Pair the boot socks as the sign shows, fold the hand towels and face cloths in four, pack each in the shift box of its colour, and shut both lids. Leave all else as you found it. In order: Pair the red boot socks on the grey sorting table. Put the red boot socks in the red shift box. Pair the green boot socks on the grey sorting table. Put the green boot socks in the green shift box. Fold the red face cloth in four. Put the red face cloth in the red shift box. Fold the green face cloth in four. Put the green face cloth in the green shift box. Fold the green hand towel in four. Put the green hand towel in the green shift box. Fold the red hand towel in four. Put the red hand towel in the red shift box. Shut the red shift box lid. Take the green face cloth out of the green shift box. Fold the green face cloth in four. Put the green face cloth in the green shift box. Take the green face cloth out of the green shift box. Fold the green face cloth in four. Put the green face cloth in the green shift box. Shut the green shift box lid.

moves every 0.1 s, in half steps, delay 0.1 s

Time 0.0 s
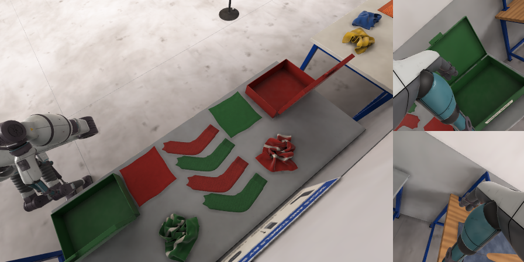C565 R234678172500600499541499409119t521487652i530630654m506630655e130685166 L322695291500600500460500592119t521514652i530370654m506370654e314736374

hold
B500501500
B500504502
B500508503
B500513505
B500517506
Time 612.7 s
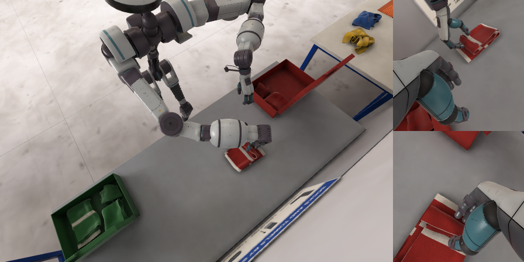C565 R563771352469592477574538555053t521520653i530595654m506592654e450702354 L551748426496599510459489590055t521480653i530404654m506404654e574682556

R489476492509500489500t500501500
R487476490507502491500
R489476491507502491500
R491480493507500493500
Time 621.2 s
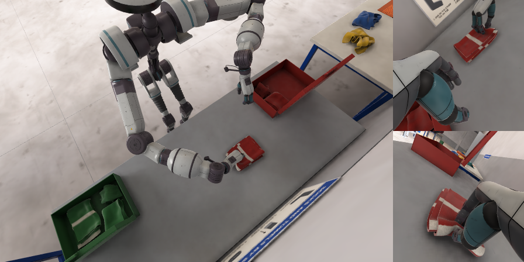C565 R539783337525595519577469556005t518540652i526566654m506566654e403734347 L551748426496599510459489590055t521480653i530404654m506404654e574682556

hold
R502494500497500504500
R506482501497500506500i503479491
R510466503495500507500
R511456508493498509500m501489495
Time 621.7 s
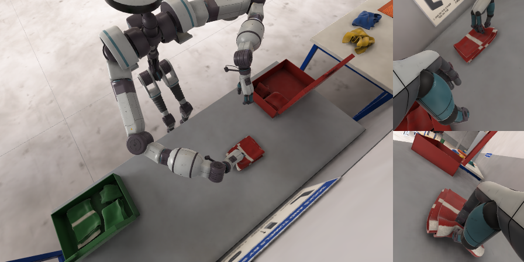C565 R540779338522596517578472557005t520540653i530566654m506566654e404731345 L551748426496599510459489590055t521480653i530404654m506404654e574682556

R511446508493498509500t505533488
R511448509495500507500
R511448509497500506500i497480491e510466485
R511448508497500504500i497479491m501488495
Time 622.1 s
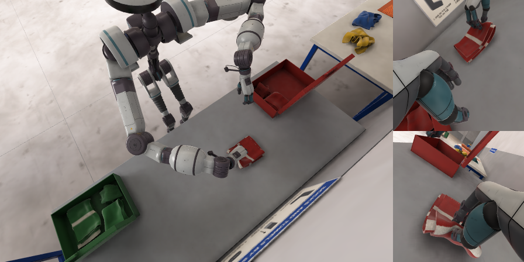C565 R542770339517598513579479558005t521540653i532565654m506566654e407724342 L551748426496599510459489590055t521480653i530404654m506404654e574682556

R511446508496500503500t504534487
R511452511497500506500
R509448509497500506500i497479491m500488494
R507448507497500506500t505535487
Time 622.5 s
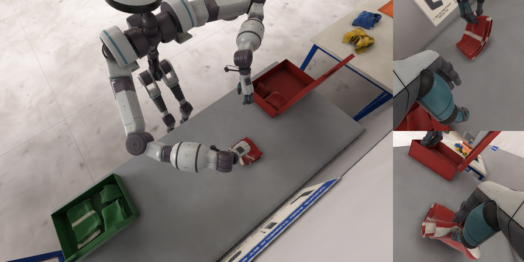C565 R544759341514599510579483558004t520540653i531564655m507565655e409718340 L551748426496599510459489590055t521480653i530404654m506404654e574682556

R505446505495500505500
R501446504497500506500i498479490e508464487
R499446504497500504500t505536486m500488494e504464486
R499448504497502504500i498478490e504468488
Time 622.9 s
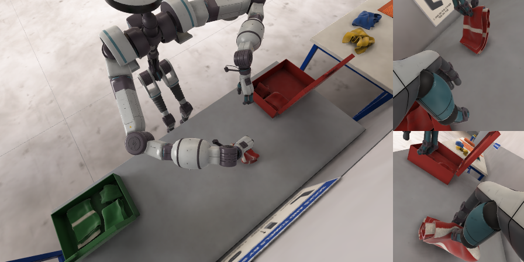C565 R545747342510599508580487559004t520539654i530564655m506564655e411711337 L551748426496599510459489590055t521480653i530404654m506404654e574682556

R499448504497502504500e503470490
R499446504497502504500
R497446506497502504500t506537486m502488494
R497448504
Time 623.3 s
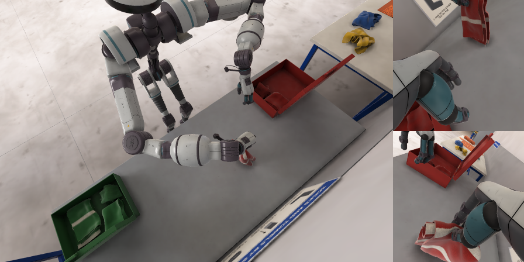C565 R544736343508600505581491558004t520539654i530563655m504564655e412704335 L551748426496599510459489590055t521480653i530404654m506404654e574682556

R497452504499502504500
R497458504499502504500i498478490
R499466504
R500478502498500502500
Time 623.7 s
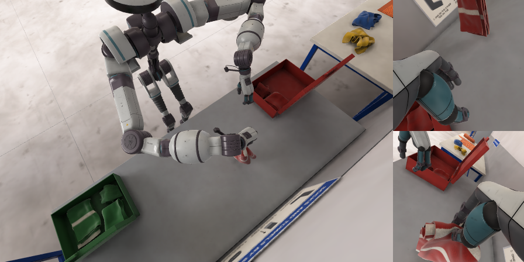C565 R544726343506600504582493557004t520539654i530563655m504564655e413700334 L551748426496599510459489590055t521480653i530404654m506404654e574682556

R500488502m502488494
R500494500
hold
Rt506538486m503488494
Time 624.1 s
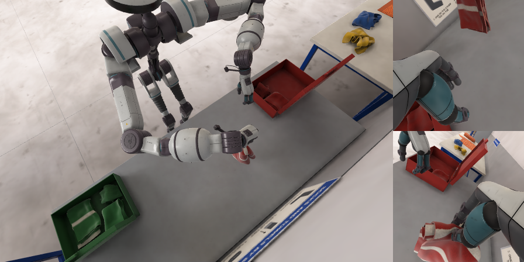C565 R544724344505600504582494557003t520539654i530563655m504563655e413699334 L551748426496599510459489590055t521480653i530404654m506404654e574682556

Ri498478490
hold
hold
Rm500487494
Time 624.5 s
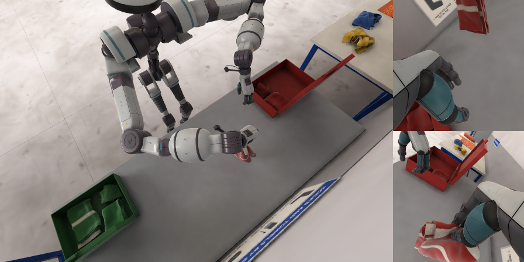C565 R544724344505600504582494557004t520539654i530563655m507564655e413699334 L551748426496599510459489590055t521480653i530404654m506404654e574682556

hold
Rt505538485
Rt506539485i499477489
Rm502487493
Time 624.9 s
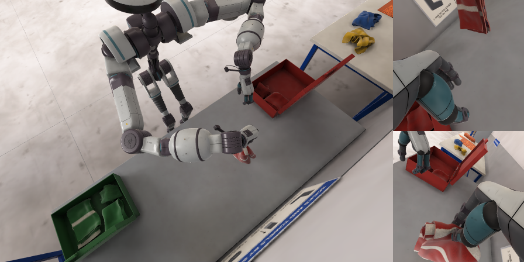C565 R544724344505600504582494557003t519539654i530563655m505563655e413699334 L551748426496599510459489590055t521480653i530404654m506404654e574682556

hold
hold
hold
hold
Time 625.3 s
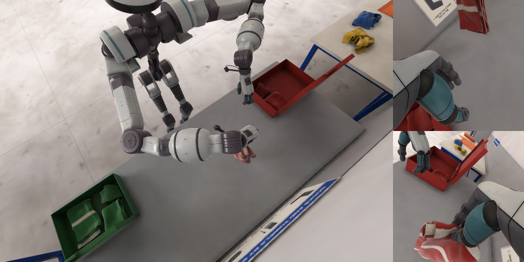C565 R544724344505600504582494557003t519539654i529563655m505563655e413699334 L551748426496599510459489590055t521480653i530404654m506404654e574682556

hold
hold
hold
hold
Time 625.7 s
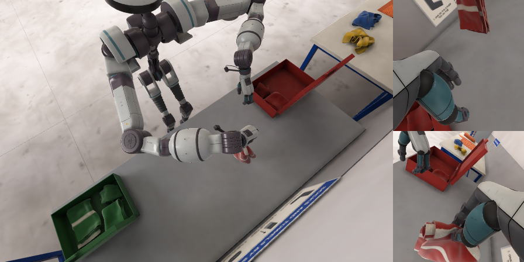C565 R544724344505600504582494557003t519539654i529563655m505563655e413699334 L551748426496599510459489590055t521480653i530404654m506404654e574682556

hold
hold
R494494501500508500500
R488488502500516502500e475488491
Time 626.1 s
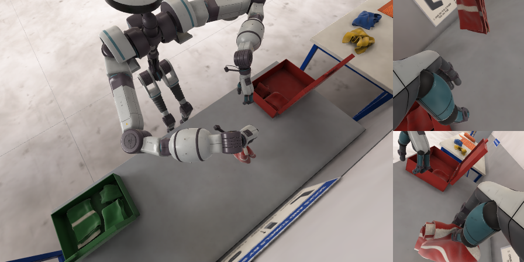C565 R543723344505600504584494554003t519539654i529563655m505563655e412699334 L552748426496599510459489590055t521480653i530404654m506404654e574682556

R480482501500522502500
R475478503500526502500
R473480503500530502500
R475478503500530502500
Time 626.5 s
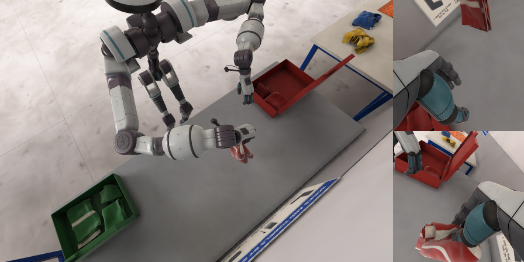C565 R538719344504600502592495538003t519539654i529562655m505563655e404696331 L551748426496599510459489590055t521480653i530404654m506404654e574682556

R473478503499530504500
R473480505499530504500
R473480505499530504500t507539485i499478490
R475484507499530504500
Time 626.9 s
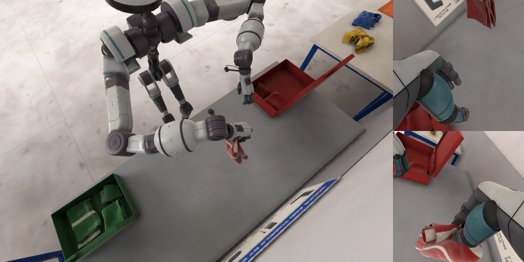C565 R533715345502600501599498517003t518539654i529562655m505564655e397693329 L551748426496599510459489590055t521480653i530404654m506404654e574682556

R475484507497530504500e473478492
R475486507497530504500e473480492
R473486505500530502500e474484495
R473490507500530502500
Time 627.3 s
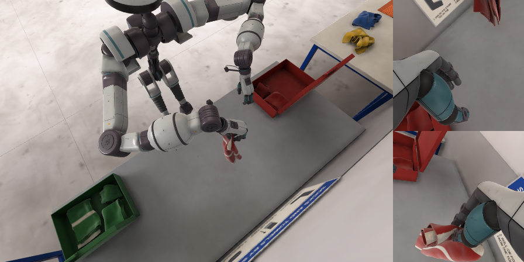C565 R526712346501600500600500491003t517539654i530561654m505564655e392689328 L551748426496599510459489590055t521480653i530404654m506404654e574682556

R473488507500530502500
R475490509500530502500
R475490509500530502500
R475488507500530500500
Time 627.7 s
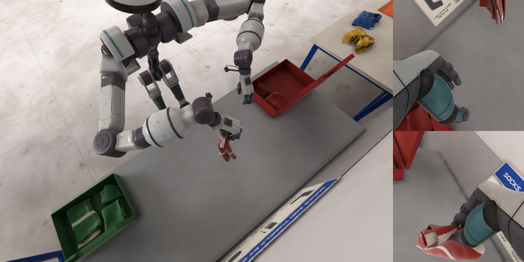C565 R521710347500600500596500472003t516539654i530561654m505564655e388687327 L551748426496599510459489590055t521480653i530404654m506404654e574682556

R473488507500530500500
R473490509500530502500
R472492510500530502500
R474492511500530502500
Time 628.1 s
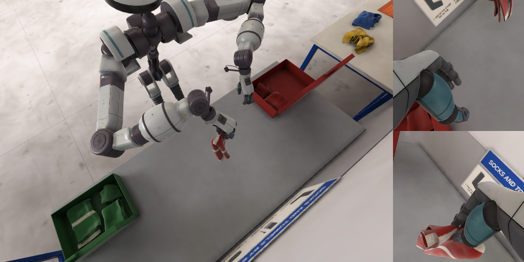C565 R515708349501600501586500449003t515539654i530560654m505564656e386686327 L551748426496599510459489590055t521480653i530404654m506404654e574682556

R474492511500530502500e498486498
R474492511500530502500e500484498
R472494510500530502500
R474496511500530502500
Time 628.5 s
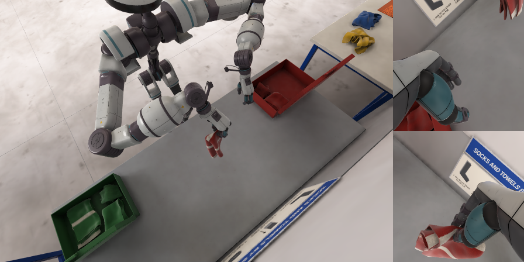C565 R509706351501600501574500433003t515539654i530560654m505565656e385684327 L551748426496599510459489590055t521480653i530404654m506404654e574682556

R476496511500526502500
R481496510500522502500
R485498506500518502500
R489500505500514502500
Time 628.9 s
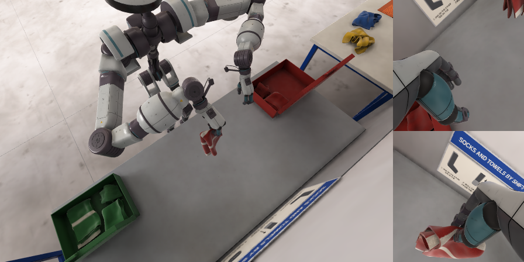C565 R505706353501600500562500421003t514539654i530560654m505565656e386683327 L551748426496599510459489590055t521480653i530404654m506404654e574682556

hold
hold
hold
hold
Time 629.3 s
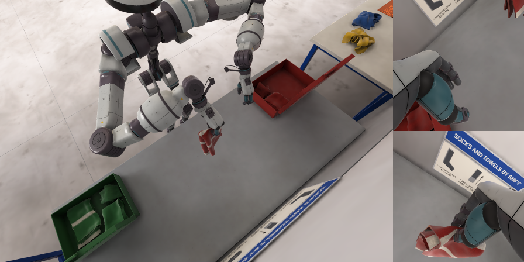C565 R504706353500600500559500419002t514539654i530560654m505565656e387683327 L551748426496599510459489590055t521480653i530404654m506404654e574682556

hold
hold
hold
hold
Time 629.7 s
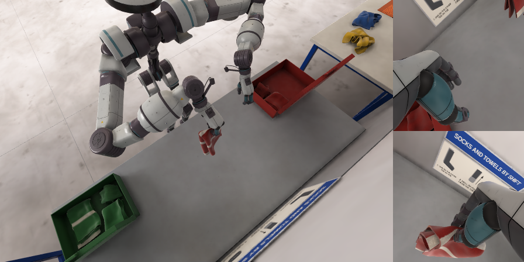C565 R504706353500600500559500419002t514539654i530560654m505565656e387683327 L551748426496599510459489590055t521480653i530404654m506404654e574682556

hold
hold
hold
hold
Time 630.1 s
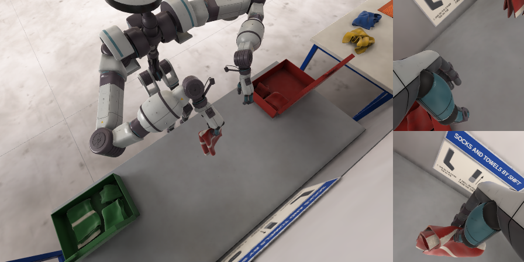C565 R504706353500600500559500419002t514539654i530560654m505565656e387683327 L551748426496599510459489590055t521480653i530404654m506404654e574682556

hold
hold
hold
hold
hold
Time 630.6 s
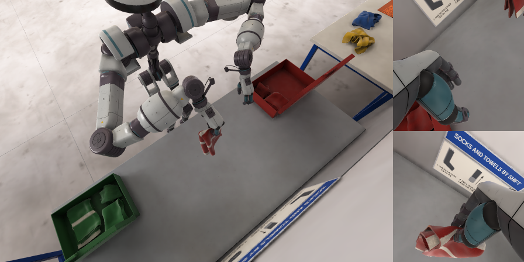C565 R504706353500600500559500419002t514539654i530560654m505565656e387683327 L551748426496599510459489590055t521480653i530404654m506404654e574682556

hold
hold
hold
B500501500
